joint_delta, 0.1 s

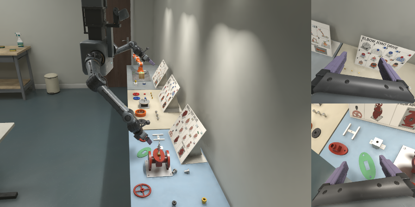R joints 76 72 -123 76 -18 35 -122, 458 -477 926, 29 53 -80, 78 -61 -13, 94. L joints -44 55 63 133 -69 -33 -72, 393 545 1209, 72 26 -64, 34 -94 0, 94. Torso joints 566. Base. Camera 638 -1880 1856, -7 91 -42, 100 9 3

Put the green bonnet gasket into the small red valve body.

R411479518439624567476500 B500500500
